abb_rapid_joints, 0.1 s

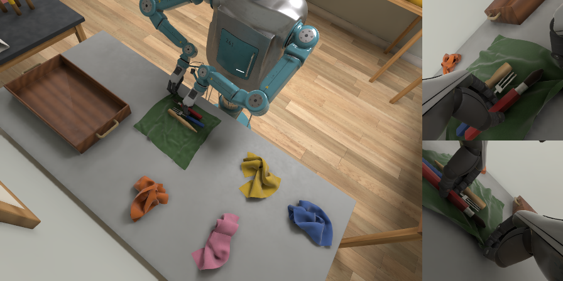R joints 51 57 -104 135 -14 -80 100, 341 -200 818, 17 0 -99, 99 0 17, 0, tips 16 43 122, 21 56 124, 5 57 123. L joints 64 3 -99 99 22 -92 100, 386 -63 822, -4 0 -100, -100 1 4, 13, tips 15 -33 124, 20 -60 125, 5 -60 125. Torso joints 325. Base. Camera 949 357 1792, -44 -20 -87, -60 79 12
T_ROB_R: MoveAbsJ [50.5,57.1,-103.6,135.4,-14.5,-79.7,99.9], vmax, fine, tool0;
T_ROB_R: g_MoveTo 0.0;
T_ROB_R: Set_thumb [15.8,42.7,122.4];
T_ROB_R: Set_index [21.0,55.9,124.1];
T_ROB_R: Set_middle [4.6,56.6,123.4];
T_ROB_L: MoveAbsJ [64.1,3.3,-99.2,99.2,21.8,-91.7,100.2], vmax, fine, tool0;
T_ROB_L: g_MoveTo 12.8;
T_ROB_L: Set_thumb [15.3,-32.5,124.3];
T_ROB_L: Set_index [20.5,-60.4,125.1];
T_ROB_L: Set_middle [4.5,-60.3,124.8];
Set_torso [325.0];
Set_base [0.0,0.0,0.0];

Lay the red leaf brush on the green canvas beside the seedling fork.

T_ROB_R: g_MoveTo 0.3;
T_ROB_R: Set_thumb [16.6,47.5,120.4];
T_ROB_R: Set_index [20.6,51.1,122.4];
T_ROB_R: Set_middle [4.6,56.0,123.2];
T_ROB_L: MoveAbsJ [64.1,3.3,-99.2,99.3,21.9,-91.7,100.2], vmax, fine, tool0;
T_ROB_L: g_MoveTo 0.2;
T_ROB_L: Set_thumb [15.3,-44.5,121.3];
T_ROB_L: Set_index [20.5,-53.4,123.1];
T_ROB_L: Set_middle [4.5,-56.3,123.8];
Set_base [0.0,-0.1,0.0];
